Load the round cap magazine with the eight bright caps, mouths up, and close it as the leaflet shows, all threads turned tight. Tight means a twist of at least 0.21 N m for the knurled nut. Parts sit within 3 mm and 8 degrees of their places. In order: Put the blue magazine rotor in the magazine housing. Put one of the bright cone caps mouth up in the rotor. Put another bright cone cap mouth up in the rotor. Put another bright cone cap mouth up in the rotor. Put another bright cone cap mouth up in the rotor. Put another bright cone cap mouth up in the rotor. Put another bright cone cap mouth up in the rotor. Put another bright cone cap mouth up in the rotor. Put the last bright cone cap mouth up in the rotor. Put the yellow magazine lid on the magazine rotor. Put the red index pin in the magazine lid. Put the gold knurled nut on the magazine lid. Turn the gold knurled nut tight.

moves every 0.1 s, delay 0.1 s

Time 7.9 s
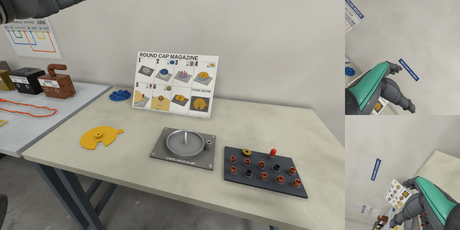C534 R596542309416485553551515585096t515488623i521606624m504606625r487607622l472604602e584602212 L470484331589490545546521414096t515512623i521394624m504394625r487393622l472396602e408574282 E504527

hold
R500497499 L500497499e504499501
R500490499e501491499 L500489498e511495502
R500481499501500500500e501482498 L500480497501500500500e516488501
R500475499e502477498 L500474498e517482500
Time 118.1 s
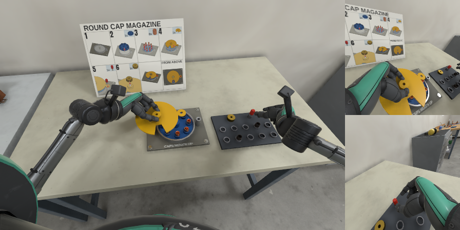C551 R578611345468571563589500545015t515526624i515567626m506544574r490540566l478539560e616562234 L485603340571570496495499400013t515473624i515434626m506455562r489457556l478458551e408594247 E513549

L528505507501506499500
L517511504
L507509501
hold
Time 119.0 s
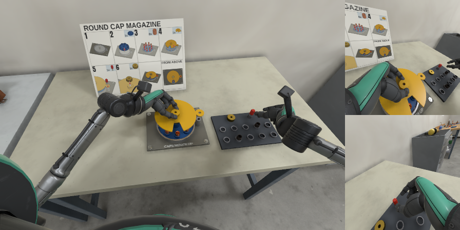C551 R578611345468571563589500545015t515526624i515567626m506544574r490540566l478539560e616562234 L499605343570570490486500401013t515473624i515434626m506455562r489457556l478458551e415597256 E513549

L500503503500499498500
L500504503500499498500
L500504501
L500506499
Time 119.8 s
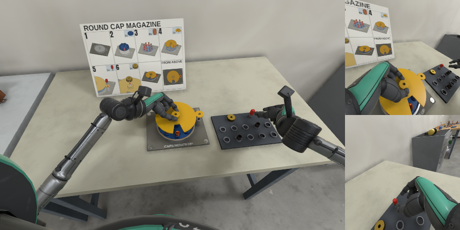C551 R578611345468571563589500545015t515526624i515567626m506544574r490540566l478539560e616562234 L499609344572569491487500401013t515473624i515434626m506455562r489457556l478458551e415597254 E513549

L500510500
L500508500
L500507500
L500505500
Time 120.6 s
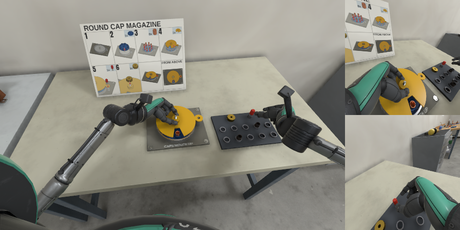C551 R578611345468571563589500545015t515526624i515567626m506544574r490540566l478539560e617562234 L499615344572569491487501401013t515473624i515434626m506455562r489457556l478458551e416597253 E513549

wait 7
Lt501486496i503514496
Lt500496499i501504499
Lt500501500i500499500
Lt500501500i499499500
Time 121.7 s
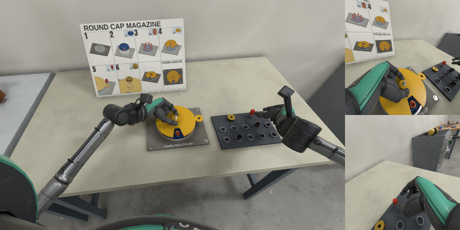C551 R578611345468571563589500545015t515526624i515567626m506544574r490540566l478539560e617562234 L499615344572569491487500401015t515474624i516434626m506455562r489457556l478458551e416597253 E513549

Lt500502500i499498500
Lt500502500i500498500
Lt500506500i500493500m500501502r500501502l500501501
Lt500506500i500491500m500501506r500502504l501502503
Lt500505500i500492499r501503505l501502506
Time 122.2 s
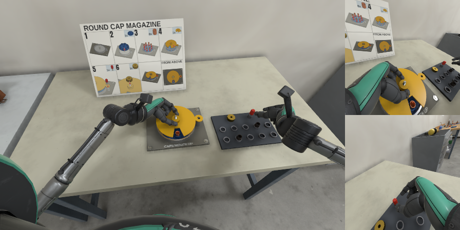C551 R578611345468571563589500545015t515526624i515567626m506544574r490540566l478539560e616562234 L499615344572569491487500401021t516478624i515429626m506456564r490458557l478459552e416597253 E513549

Li500494499m500500506r500501506l500500504
L499498500m500500506r500500504l500500502
L496492501t499501500i500501500m500500505r500499503l500500502
L493485502500499500500t499498500i500501501m500500503r500501503l501501503
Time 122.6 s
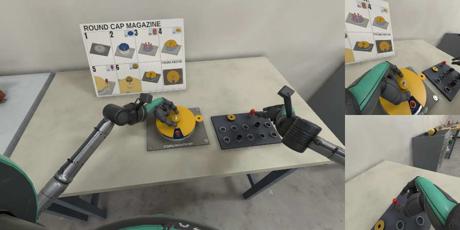C551 R578611345468571563589500545015t515526624i515567626m506544574r490540566l478539560e616562234 L499614344572569491487500401028t516482624i515421625m506456572r490459563l478460556e416597253 E513549

L491478506500495500500t500491499i501507500m499500500r500501501l501501502
L491474509500490501500t500499500i500502500m500500501r500501502l501501502
L491472512500486501500t500496499i500505499m500500501r500500501l500500501
L492473514500484501500t500504500i500499500
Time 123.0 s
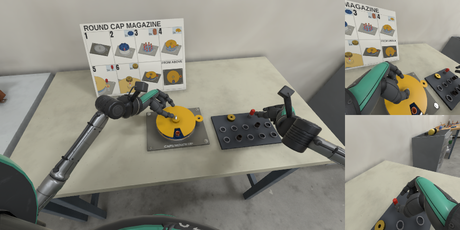C551 R578611345468571563589500545015t515526624i515567626m506544574r490540566l478539560e617562234 L495605347572569498497500400022t515478624i515426625m506456574r490460566l479461559e416597254 E513549

L494475517500484501500i500499500
L495476519500484501500t500504501
L499480522500484501500
L504487522499484501500
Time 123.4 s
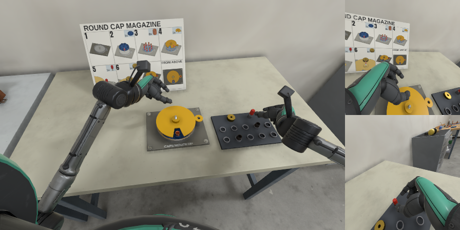C551 R578611345468571563589500545015t515526624i515567626m506544574r490540566l478539560e617562234 L492594355570570515521500402025t515481624i515425625m506456574r490460566l478461560e423600257 E513549

L510498517499488501500
L513507510500492501500
hold
L502502500
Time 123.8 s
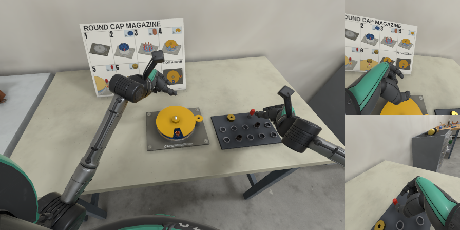C551 R578611345468571563589500545015t515526624i515567626m506544574r490540566l478539560e616562234 L496595362566571525536499407026t515481625i515425625m506456574r490460566l478461560e433601261 E513549

hold
L500500500
R500501501t500499500i500501500
R500506505
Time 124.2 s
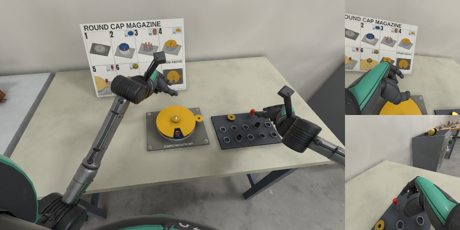C551 R578611345468571563589500545015t515526624i515567626m506544574r490540566l478539560e617562234 L496595362566571525536500407026t515481625i515425625m506456574r490460566l478461560e434601261 E513549

R498512509
R496515512
R495515513
R495512511
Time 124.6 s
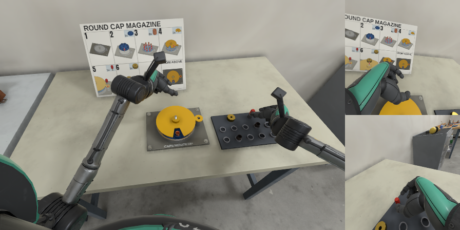C551 R577616350468571563589500545016t515525624i516568626m506544575r490540566l478539560e614565237 L496595362566571525536500407026t515481625i515425625m506456574r490460566l478461560e434601261 E513549

R496509508
hold
hold
hold
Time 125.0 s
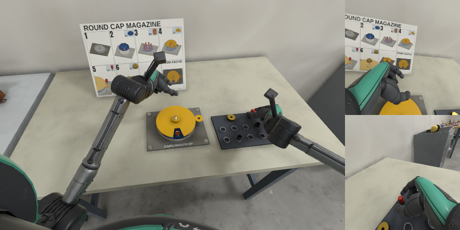C551 R575619352468571563589500545016t515525624i516568626m506544575r490540566l478539560e611568240 L496595362566571525536500407026t515481625i515425625m506456574r490460566l478461560e434601261 E513549

R500500500
Rt500501500i500498500
Rt500505500i500494500
hold
Rt500505500i500494500
Rt499504500i500493500
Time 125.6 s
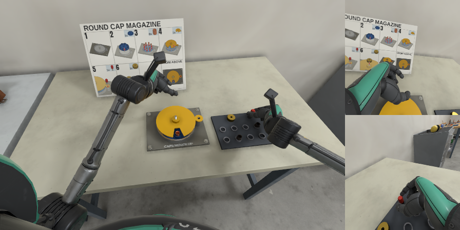C551 R575619352468571563589500545010t515529624i516564626m506544575r490540566l478539560e611568240 L496595362566571525536500407026t515481625i515425625m506456574r490460566l478461560e434601261 E513549

Rt499504500i500493500
Rt500502500
Rt501507498i501492497m500500499r500500499l501500499
Rt502513495i503487494m500500497r500500497l501500497
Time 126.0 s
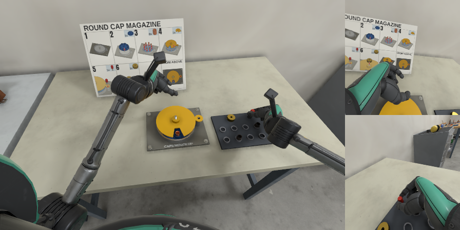C551 R575619352468571563589500545005t515531625i515559627m506544575r490540566l478539560e611568240 L496595362566571525536500407026t515481625i515425625m506456574r490460566l478461560e434601261 E513549

Rt502518493i503483492
Rt502518494i503484493m500500497r500500497l501500497
R499493500m500500497r500500497l501500497
R498484499m500500497r500500497
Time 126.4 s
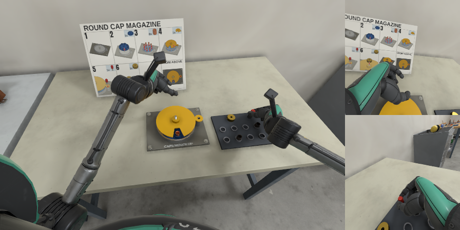C551 R575619352468571563589500545003t515533624i516558625m506544572r490540563l479539557e611568240 L496595362566571525536500407026t515481625i515425625m506456574r490460566l478461560e434601261 E513549

R492477497m500500497r500500497l500500498
R481476494e501495504
R468480490m500500497r500501497l500500498e497501508
R457487486e491509511
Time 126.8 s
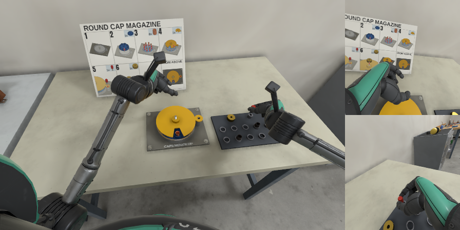C551 R571611351468571563589500545003t515533624i517558625m506544568r490540560l479539554e612567240 L496595362566571525536500407026t515481625i515425625m506456574r490460566l478461560e434601261 E513549

R451492484m500500497l500501498e485515513
R450494484e481516515
R450495484m500500497r499501499l500501499e478517516
R450496484500501501500e476518517
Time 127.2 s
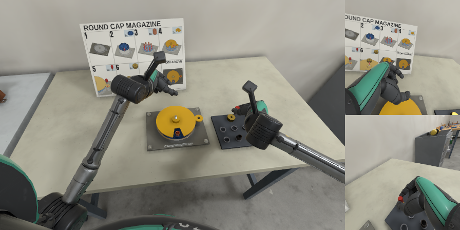C551 R552606344469571563589500545003t515533624i517558625m506544565r491541557l479540552e607571245 L496594362566571525536500407026t515481625i515425625m506456574r490460566l478461560e434601261 E513549

R454496485e475516517
R460497487500500500500t503517495i502484494m500501499r500502499l500501499
R468500490
R476504492
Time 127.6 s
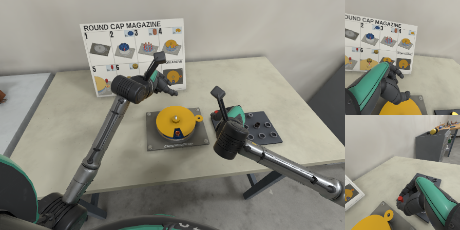C551 R533605338469570564590500544003t515533624i517558625m506545563r490542556l478541551e597578252 L496595362566571525536500407026t515481625i515425625m506456574r490460566l478461560e434601261 E513549

R486503495
R494502498
hold
R500500500
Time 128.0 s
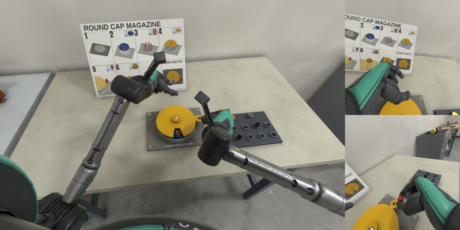C551 R526606336469571564590500544004t516533624i517558625m506545562r490543556l478542551e592581254 L496595362566571525536500407026t515481625i515425625m506456574r490460566l478461560e434601261 E513549

hold
R499500503499500500500
R496500508498500501500
R494500513497500502500
R493500515496500502500
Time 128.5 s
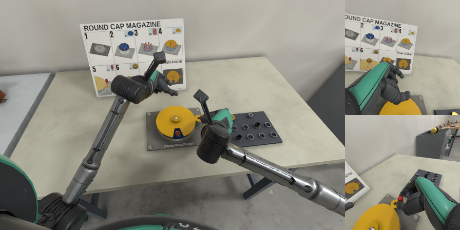C551 R525606337468571562590501544004t516533624i517558625m506545562r490543556l478542551e591582255 L496595362566571525536500407026t515481625i515425625m506456574r490460566l478461560e434601261 E513549

R493500514497500502500e491497512
R494501511498500501500
R497502507498500501500
R498502503
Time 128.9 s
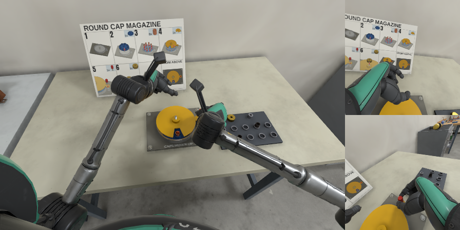C551 R522607343467573559590505544004t516533624i517558625m506545562r490543556l478542551e587581259 L496595362566571525536500407026t515481625i515425625m506456574r490460566l478461560e434601261 E513549

R500503500500500500500
R500504499
R500504500
R500504500
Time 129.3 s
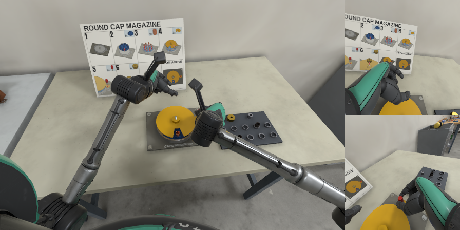C551 R522608344466574559590506544004t516533624i517558625m506545562r490543556l478542551e586581259 L496595362566571525536500407026t515481625i515425625m506456574r490460566l478461560e434601261 E513549

R500505500
R500506500
R500507500
R500507500
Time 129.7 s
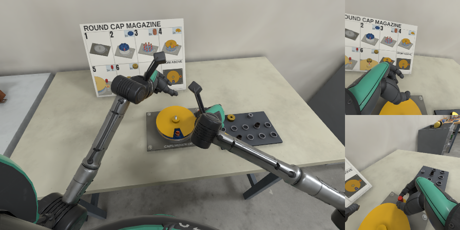C551 R522610344466574559590506544004t516533624i517558625m506545562r490543556l478542551e586582259 L496595362566571525536500407026t515481625i515425625m506456574r490460566l478461560e434601261 E513549

R500507500
R500507500
R500506500
R500505499
